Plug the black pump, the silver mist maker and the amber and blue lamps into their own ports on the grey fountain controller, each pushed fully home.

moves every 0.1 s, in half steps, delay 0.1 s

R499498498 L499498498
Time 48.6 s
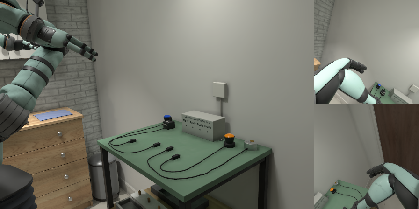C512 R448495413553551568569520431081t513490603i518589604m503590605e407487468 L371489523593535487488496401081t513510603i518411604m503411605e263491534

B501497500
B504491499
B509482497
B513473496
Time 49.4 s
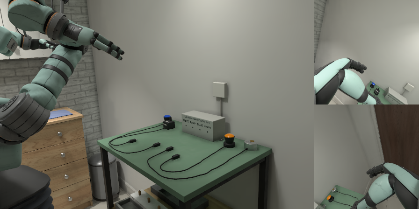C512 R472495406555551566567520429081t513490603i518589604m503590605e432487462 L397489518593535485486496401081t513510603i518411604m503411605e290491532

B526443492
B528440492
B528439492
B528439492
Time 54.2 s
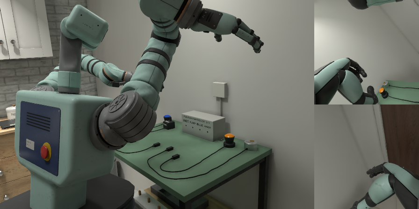C512 R542495383558551563563521425081t513490603i518589604m503590605e505487442 L497541475556582487417556494015t514480590i514442592m505463563e400504531

L515546484529520506500
L513546483529520506500
L513546483529522506500
L515546484531522507500
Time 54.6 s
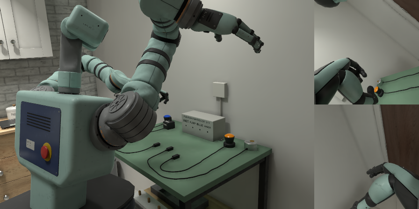C512 R542495383558551563563521425081t513490603i518589604m503590605e505487442 L500552471551586498416550520015t514480590i514442592m505463563e409504529

L513548485531522507500
L512548487529522506500e539496482
L510548486529520506500
L510548488529520506500
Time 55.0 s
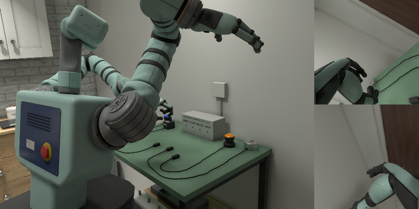C512 R542495383559551563563521425081t513490603i518589604m503590605e505487442 L504563469547588510419538545015t514480590i514442592m505463563e417504526

L509548490529522506500
L509548490529522506500
L509550492529520506500
L508550494529520506500
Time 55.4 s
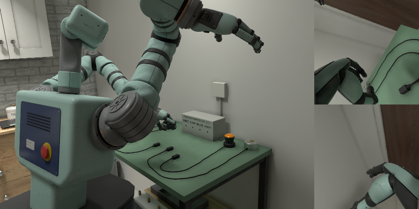C512 R542495383558551563563521425081t513490603i518589604m503590605e505487442 L507576467546586524428520567015t514480590i514442592m505463563e428504520

L506546495527520506500e538498469
L502542499526518505500e534496470
L501532498520514504500
L500522500516510503500
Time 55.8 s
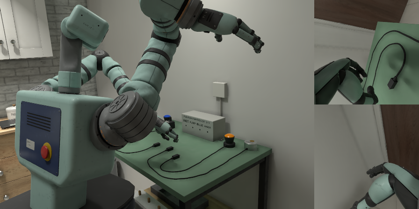C512 R542495383558551563563521425081t513490603i518589604m503590605e505487442 L508585467546582533437505577015t514480590i514442592m505463563e434504515

L498514499510506503500
hold
hold
L498496499
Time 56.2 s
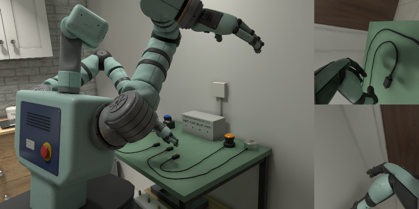C512 R542496383558551563563521425081t513490603i518589604m503590605e505487442 L508588467546581536440499580015t514480590i514442592m505463563e437504512

hold
L498496499
L499494498
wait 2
L501516502
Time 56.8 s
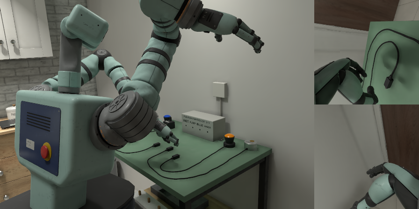C512 R542496383558551563563521425081t513490603i518589604m503590605e505487442 L508588467546581536440499580015t514480590i514442592m505463563e437503512

L507538506
L508552509
L506554508499502498500t500498500i500503500
L503544505t501495500i501505500
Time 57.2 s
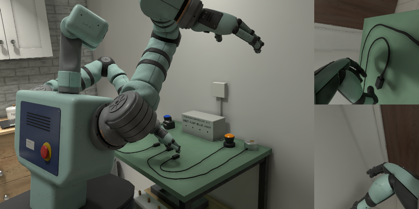C512 R542496383558551563563521425081t513490603i518589604m503590605e505487442 L510599469547581535440500580015t514480590i514442592m505463563e440515515

L500530500i501505500
L498514499i501505500
Lt500498500i500505500
Lt500498500i500505500
